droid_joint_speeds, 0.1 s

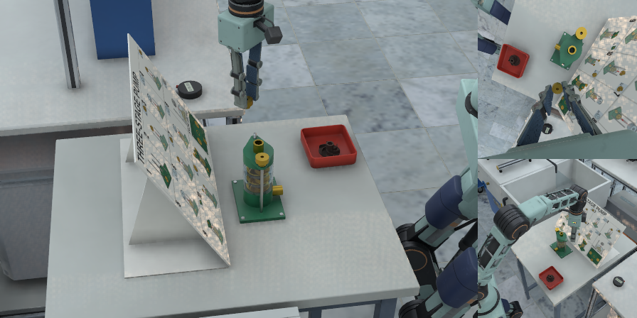R joints 8 30 30 82 -16 72 -122, 554 114 200, -1 -1 -100, 56 83 -1, 24. Torso joints 367. Base. Camera 466 1402 1059, 6 -78 -62, -100 -8 0

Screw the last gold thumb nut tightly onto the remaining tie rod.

[-0.11, 0.10, 0.20, 0.09, -0.18, -0.05, -0.64, 0.90, 0.000, 0.000, 0.000, 0.00]
